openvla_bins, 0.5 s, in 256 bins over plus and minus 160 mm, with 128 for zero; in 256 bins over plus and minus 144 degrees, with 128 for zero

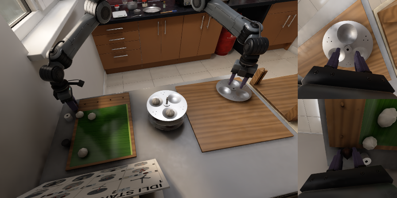R -393 34 753, 6 68 74, 41 66 -63, 32. L 460 -81 754, 5 68 73, 83 39 -41, 45. Base. Camera 587, -5 -68 -74

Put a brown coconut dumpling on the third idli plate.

173 118 68 125 115 117 84 128 128 128 128 128 128 123 128 128 128
